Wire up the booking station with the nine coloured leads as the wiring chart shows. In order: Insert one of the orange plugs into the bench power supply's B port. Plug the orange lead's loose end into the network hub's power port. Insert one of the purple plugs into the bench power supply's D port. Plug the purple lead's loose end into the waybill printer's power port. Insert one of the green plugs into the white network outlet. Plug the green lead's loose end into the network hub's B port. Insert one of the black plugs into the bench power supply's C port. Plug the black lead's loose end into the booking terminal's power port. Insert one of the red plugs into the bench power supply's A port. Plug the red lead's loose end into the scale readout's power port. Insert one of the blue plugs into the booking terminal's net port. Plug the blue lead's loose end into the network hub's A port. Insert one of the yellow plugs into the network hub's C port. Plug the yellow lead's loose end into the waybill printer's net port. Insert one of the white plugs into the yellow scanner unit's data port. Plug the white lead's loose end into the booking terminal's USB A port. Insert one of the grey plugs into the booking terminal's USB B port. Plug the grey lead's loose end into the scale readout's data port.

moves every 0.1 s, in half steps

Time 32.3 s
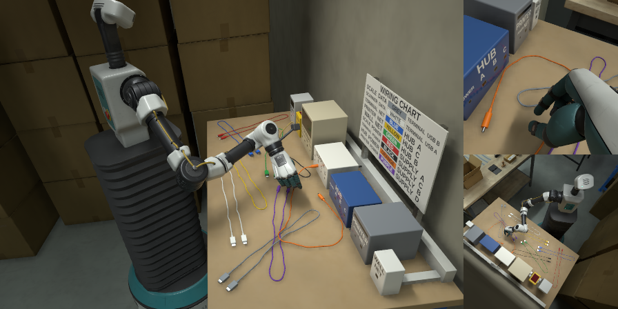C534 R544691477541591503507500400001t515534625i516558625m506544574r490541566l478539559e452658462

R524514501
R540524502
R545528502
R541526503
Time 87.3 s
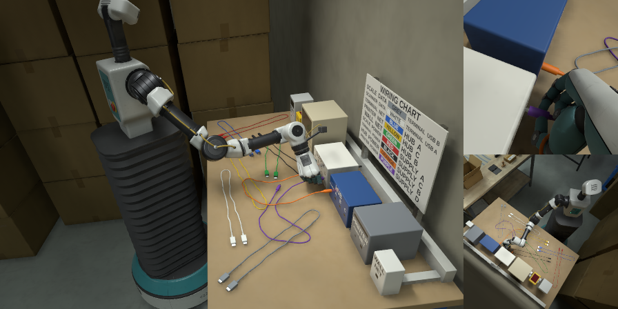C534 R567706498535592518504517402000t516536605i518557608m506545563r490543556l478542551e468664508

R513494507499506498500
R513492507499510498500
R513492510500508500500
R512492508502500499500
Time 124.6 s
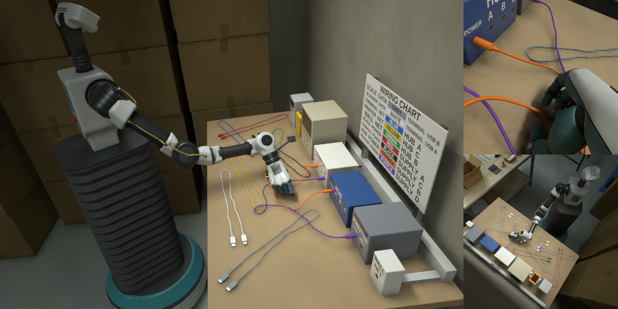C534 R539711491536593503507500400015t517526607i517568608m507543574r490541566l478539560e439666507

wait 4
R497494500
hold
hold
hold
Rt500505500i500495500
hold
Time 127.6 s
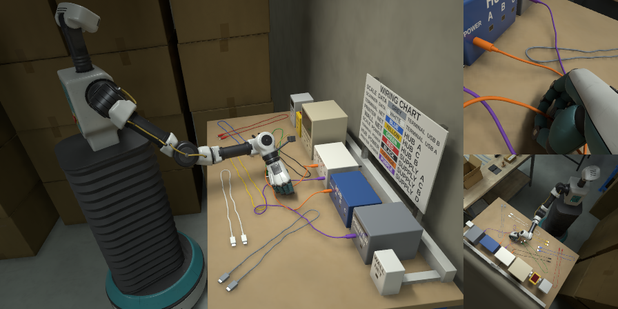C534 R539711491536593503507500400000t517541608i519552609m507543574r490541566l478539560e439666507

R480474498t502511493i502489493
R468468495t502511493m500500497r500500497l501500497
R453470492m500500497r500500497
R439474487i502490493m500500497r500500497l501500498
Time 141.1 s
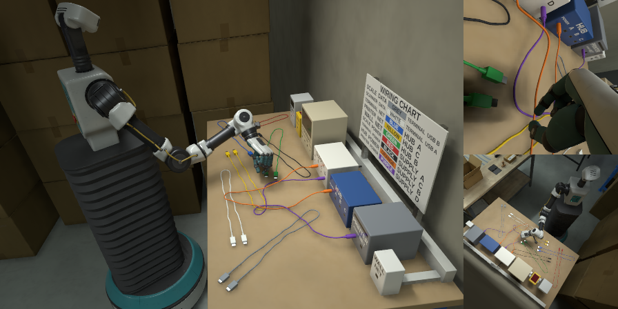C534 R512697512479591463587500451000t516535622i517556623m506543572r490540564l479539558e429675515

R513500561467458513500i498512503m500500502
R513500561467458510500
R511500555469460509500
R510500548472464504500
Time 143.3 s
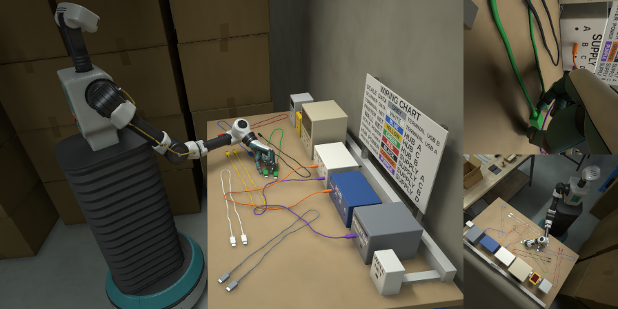C534 R518710527495569428600500492015t514526624i515568625m506543574r490540566l479539560e424676531

R497500500t501505500i501494500
hold
Ri501494500
Rt501504500i501492499
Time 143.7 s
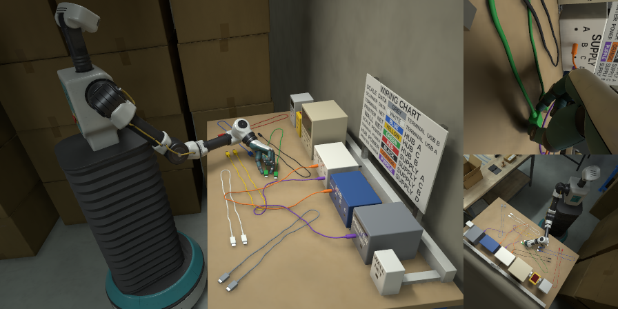C534 R518710527495569428600499493009t515530624i515565626m506543574r490540566l479539560e424676531

Rt500504500i501492499
Ri501492499
Rt500504500i501493499
Rt501505498i501492497r500500499l500500499
Rt502516495i503481493m500500497r500500497l500500497
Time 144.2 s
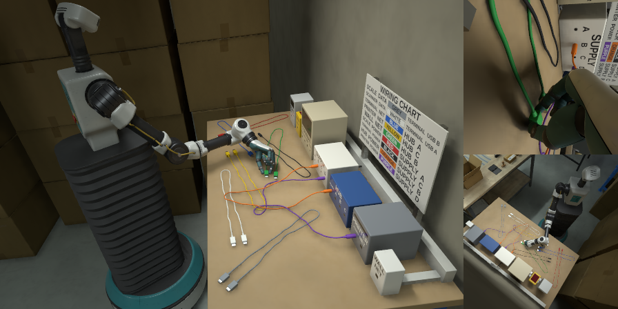C534 R518710527495569428600499493005t515532625i515561626m506543574r490540566l479539560e424676531

Rt503526489i505472487
Rt504528488i506471486m500500497r500500497l501500497
Ri506470486m500500497r500500497l501501498
Rt503526489m500500497r500500497l501501498
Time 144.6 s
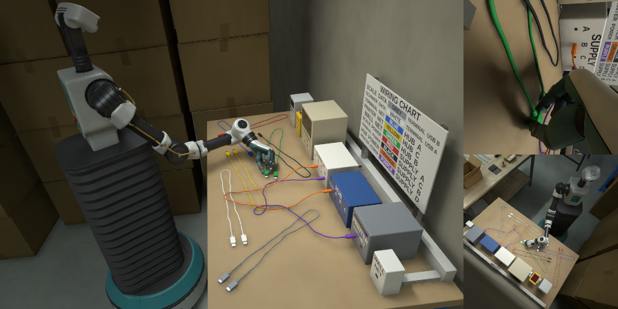C534 R518710527495569428600499493002t515534624i516560626m506544570r490540562l479540556e423676531

Rm500500497r500500497l500500498
Rm500500497r500500497l500500498
R496500501
R496488501m500500497r500501498l500501498
R496472501
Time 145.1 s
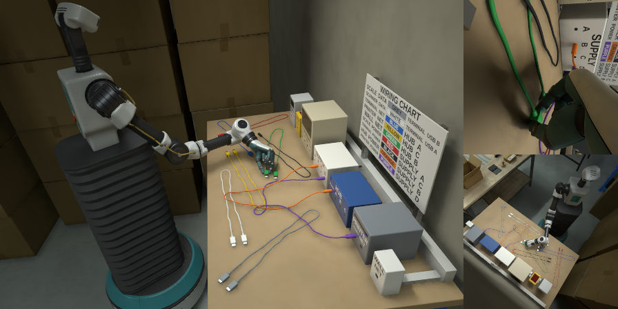C534 R518710527495569428600500492002t515534624i516559626m507544566r491540559l479540553e423676531

R497450500500490500500t503524490i505474488m500500497r500501498l500501498
R499438498500478500500t502516495i503481493
R499446498500464500500t502511497i503486495m500501498r499501499
R502460499500452500500l500501499
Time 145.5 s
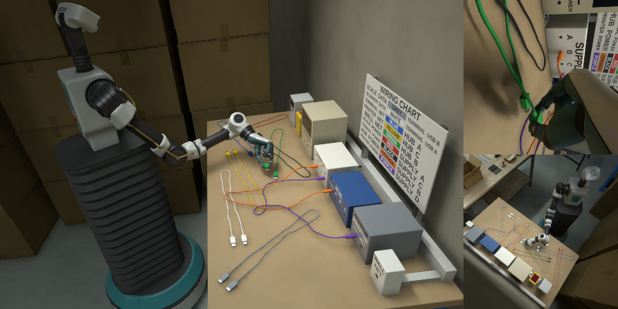C534 R518700527505570428600500507004t515533624i516560626m507544563r490541557l478541551e421678527

R502472499500444500500t502514495i503484494r499502499
R502476499500442500500
R500480497500444500500t502518494i502482493
R503482498500444500500t502520493i503479492
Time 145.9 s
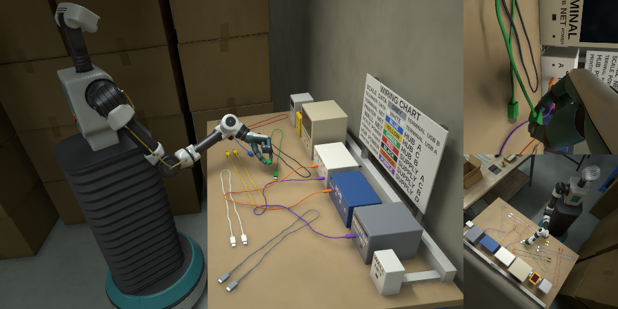C534 R520695527532569435590500544004t515533624i516559626m507545563r490543556l478542551e415683516

R505482496500442500500t503523491i504477490
R503482495502442499500t503526490i504474488
R503482495502444499500t504529488i506472486
R503482495500442500500t504528488
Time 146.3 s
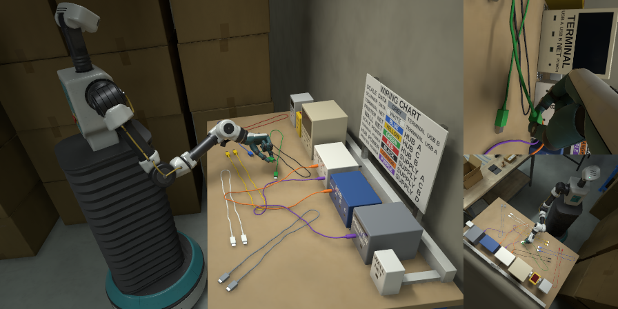C534 R522693527555569453565500576003t515533624i516559625m507545563r490543556l478542551e414682497

R505482493500442500500
R505484493501442502500
R506484495501444502500
R508484494501444502500
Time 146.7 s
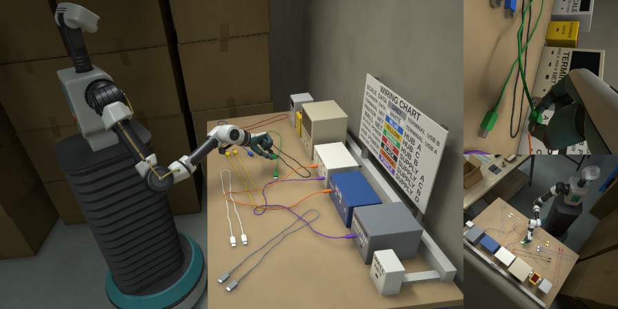C534 R524690527569569478530501595003t515533624i516559625m507545563r490543556l478542551e418672476

R509484493501444502500
R508484491501446502500
R509484493501450502500
R509484493501454502500
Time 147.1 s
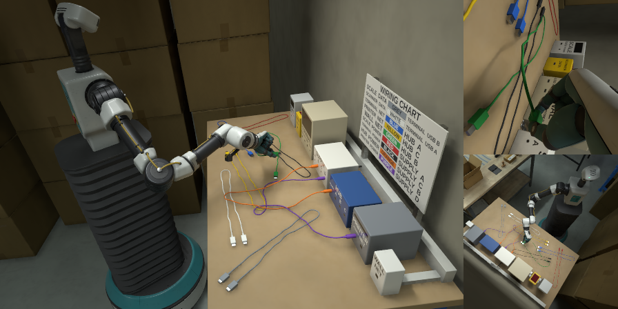C534 R526687527572569505492501600003t515533624i516559625m507545563r490543556l478542551e425656462

R509486495501462502500
R506488495500470500500
R502492499500482500500t503526489i505473488
R500494500t502518493i504481492
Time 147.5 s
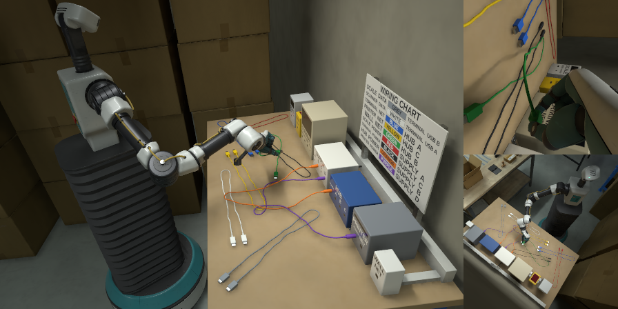C534 R527686526569569521471500596003t515533624i516559625m507545563r490543556l478542551e430651462

R498496501t501512496i502487495
hold
hold
hold
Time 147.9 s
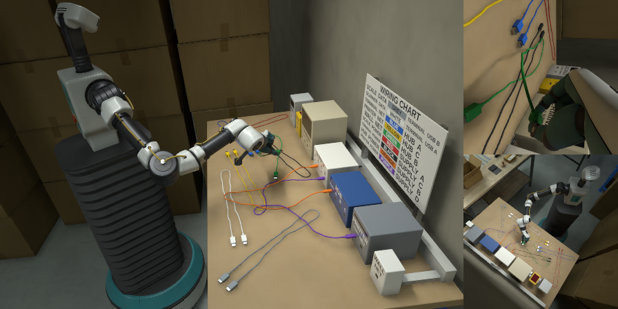C534 R527685526569569521471500596004t515533624i516559625m507545563r490543556l478542551e430651462

hold
R496496501
hold
hold
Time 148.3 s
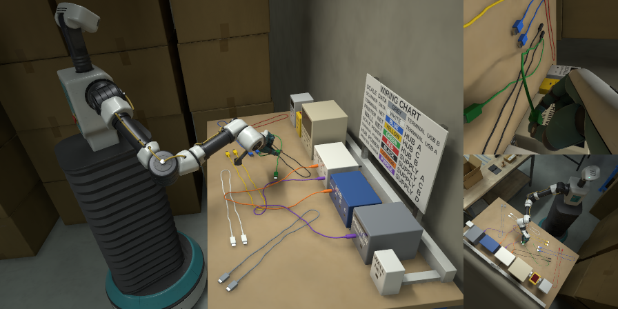C534 R527685526569569521471500596004t515533624i516559625m507545563r490543556l478542551e430651462

hold
hold
B500497499
B499493498
B498487496
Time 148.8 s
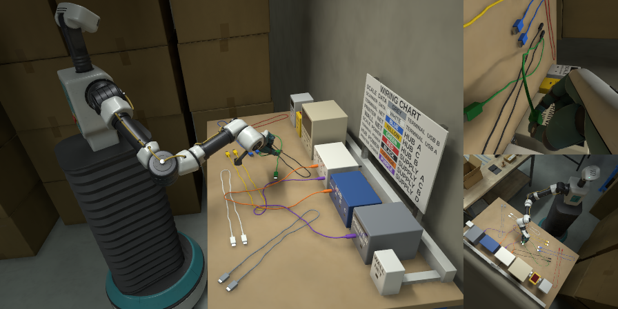C534 R528685525569569520471500596004t515533624i516559625m507545563r490543556l478542551e431650460

B498482495
B498478494
B497474492
B497469491
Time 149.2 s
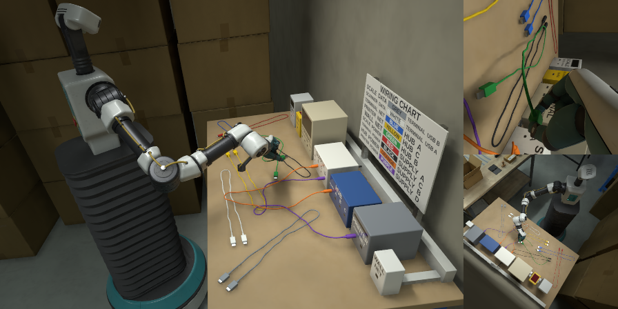C534 R532686513569569519473500596004t515533624i516559625m507545563r490543556l478542551e433650451

B496466490
B496463489
B495459488
B495456487
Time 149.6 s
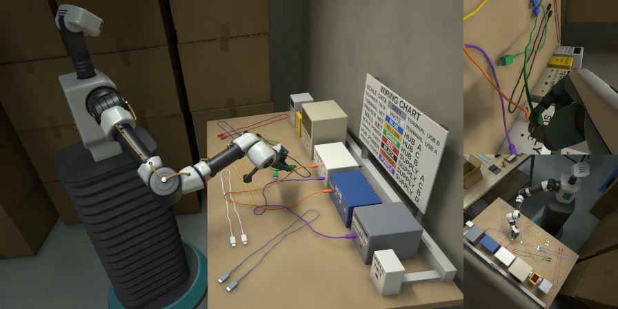C534 R537685494570569517476500597004t515533624i516559625m507545563r490543556l478542551e437650435

B494454487
B494453486
B494451486
B495450485
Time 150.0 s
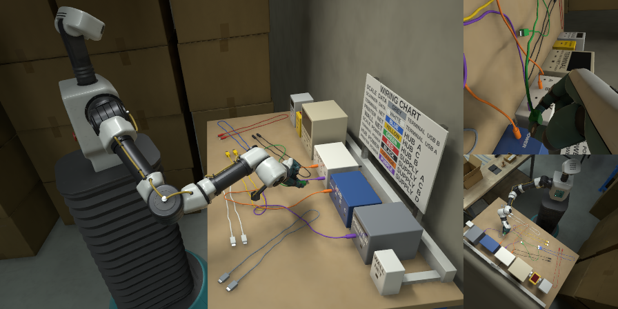C534 R544685469571569514480500598004t515533624i516559625m507545563r490543556l478542551e441650413

B494450485
B494450485
R497496502 B494450486
B495452486
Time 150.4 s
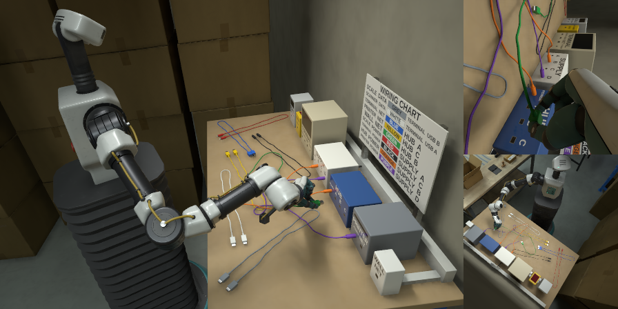C534 R550685441571569511484500599004t515533624i516559625m507545563r490543556l478542551e445651390

B495453486
B495455487
B495458488
B495461488
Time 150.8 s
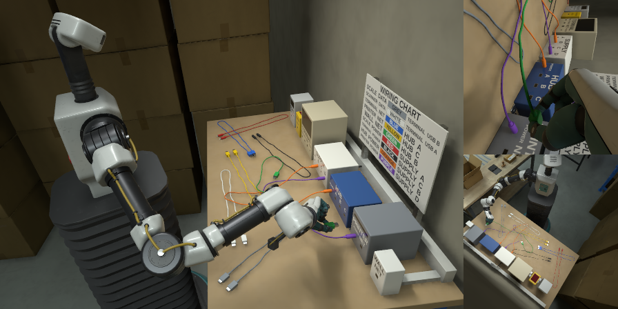C534 R555686416571569509488500599004t515533624i516559625m507545563r490543556l478542551e448651370

B495463489
B496467490
B497471492
B498475493
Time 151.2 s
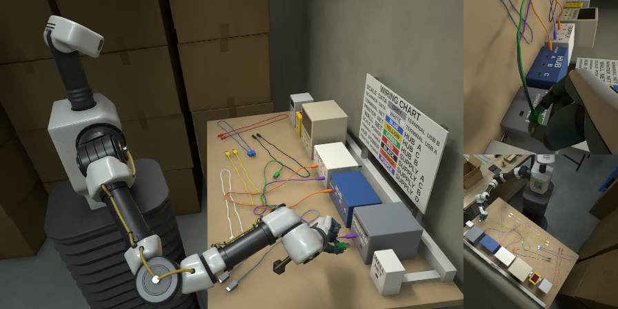C534 R557686398572569507491500600004t515533624i516559625m507545563r490543556l478542551e449651354

B498479494
B498485495
B498489497
B499494498
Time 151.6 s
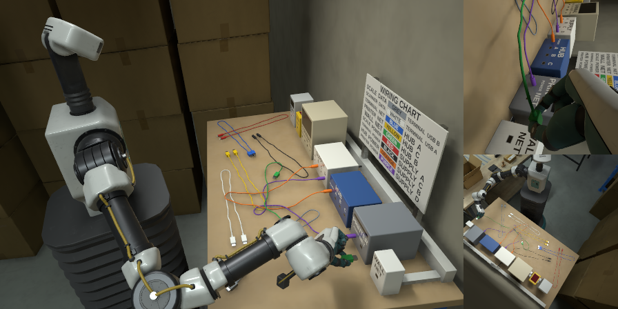C534 R558686388572569505492500600004t515533624i516559625m507545563r490543556l478542551e449651347

hold
hold
hold
hold
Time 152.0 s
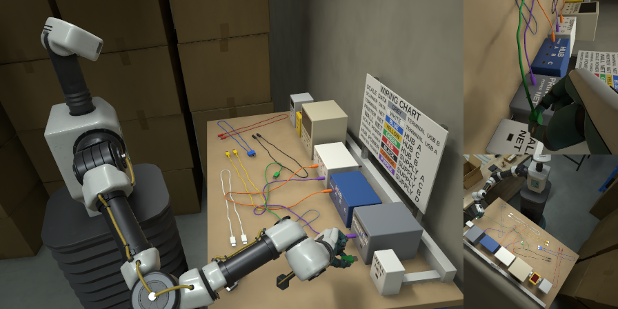C534 R558685388572569505493500600004t515533624i516559625m507545563r490543556l478542551e449651346

hold
hold
R512504493
R527512486
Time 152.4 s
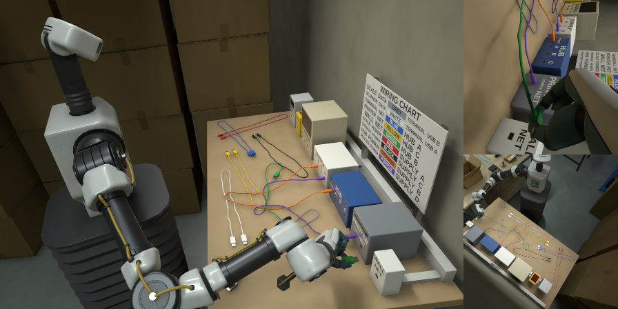C534 R559686387572569505493500600004t515533624i516559625m507545563r490543556l478542551e450651347

R536516484
R532514485
R518506491
hold
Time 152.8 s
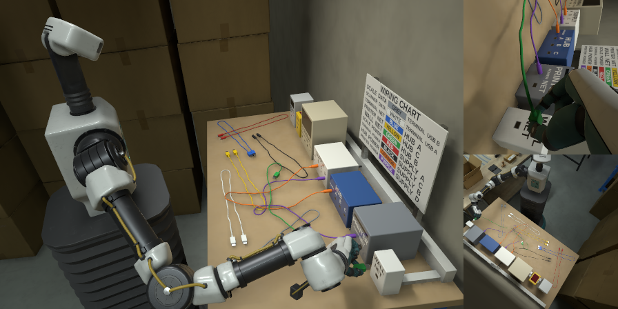C534 R565690384572570505493500600004t515533624i516559625m507545563r490543556l478542551e455655353

R498494501
hold
hold
hold
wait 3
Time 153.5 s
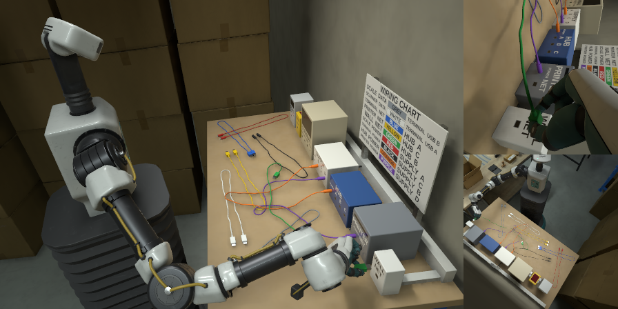C534 R566689384572569505493500600004t515533624i516559625m507545563r490543556l478542551e455655354

R502514503501500502500
R507534505502498503500
R512550508504498505500
R516550508502498503500
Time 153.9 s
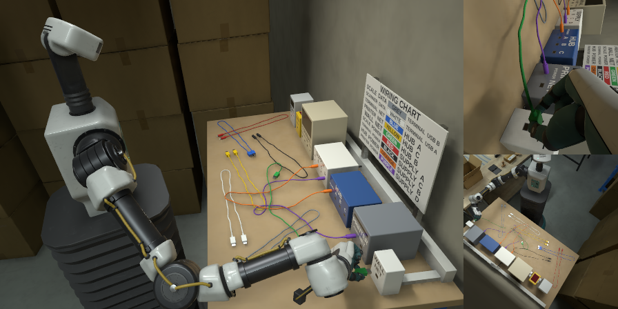C534 R567696384570571507492498600004t515533624i516559625m507545563r490543556l478542551e458657358

R518538506502498503500
R517520505
R509504505
hold
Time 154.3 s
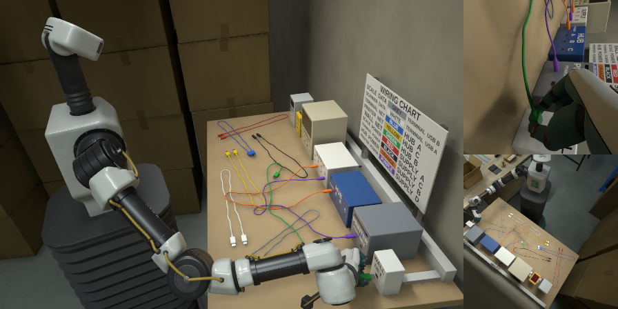C534 R571702386569572509491497600004t515533624i516559625m507545563r490543556l478542551e463658365

hold
hold
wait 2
R497494500
hold
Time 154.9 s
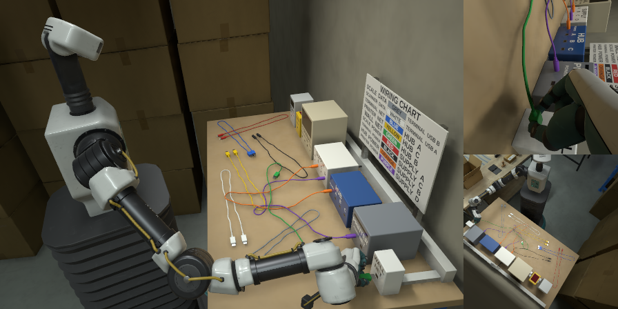C534 R571702385569572509491497600004t515533624i516559625m507545563r490543556l478542551e463658365

hold
R496496501
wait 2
R501496502499500498500
R504496502499498496500
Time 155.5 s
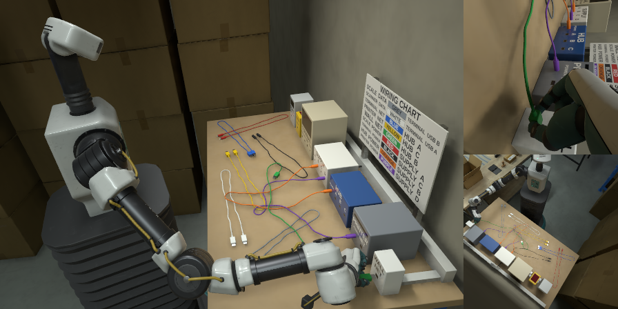C534 R571702385570571508491497600004t515533624i516559625m507545563r490543556l478542551e463658365

R504496502
R504496502
R505494503
R504496502
